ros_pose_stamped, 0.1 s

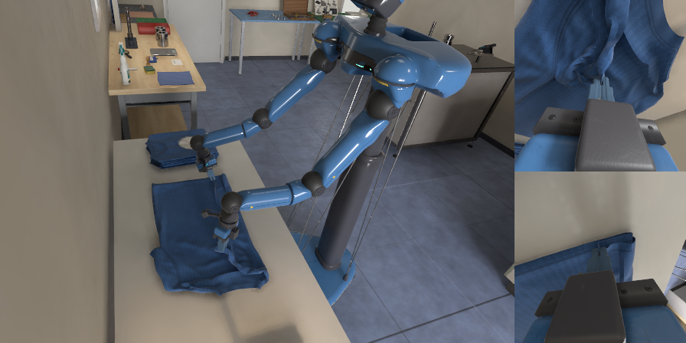R 553 -251 23, -31 0 -95, -95 0 31, 3. L 626 234 73, 12 0 -99, 72 68 9, 3. Base. Camera 861 1024 1061, -32 -74 -60, -94 32 10
right_pose: {position: {x: 0.5528, y: -0.2509, z: 0.0231}, orientation: {x: 0.697, y: -0.699, z: -0.110, w: 0.114}}
right_gripper: {position: 0.0027}
left_pose: {position: {x: 0.6258, y: 0.2340, z: 0.0731}, orientation: {x: 0.397, y: 0.916, z: 0.025, w: 0.055}}
left_gripper: {position: 0.0032}
base: {forward: 0.0000, left: 0.0000, turn_left: 0.000}

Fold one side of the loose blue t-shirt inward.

right_pose: {position: {x: 0.5527, y: -0.2510, z: 0.0231}, orientation: {x: 0.697, y: -0.699, z: -0.110, w: 0.114}}
right_gripper: {position: 0.0000}
left_pose: {position: {x: 0.5915, y: 0.2221, z: 0.1028}, orientation: {x: 0.449, y: 0.892, z: 0.025, w: 0.048}}
left_gripper: {position: 0.0000}
base: {forward: 0.0001, left: -0.0002, turn_left: 0.000}
